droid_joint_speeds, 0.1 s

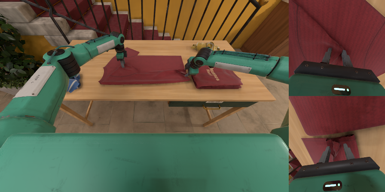R joints 91 54 -107 101 66 -59 -34, 667 -316 871, 42 0 -91, -91 0 -42, 45. L joints 82 17 -93 46 89 -81 -61, 785 178 844, -1 -1 -100, 100 -1 -1, 35. Torso joints 608. Base. Head 0 57. Camera 126 -1 1385, 54 0 -84, 0 -100 0

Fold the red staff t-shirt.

[-0.08, -0.02, -0.01, -0.04, -0.06, 0.06, 0.03, 0.59, -0.04, -0.04, 0.00, -0.07, -0.01, 0.03, -0.03, 0.68, 0.000, 0.000, 0.000, 0.00, 0.00, 0.00]
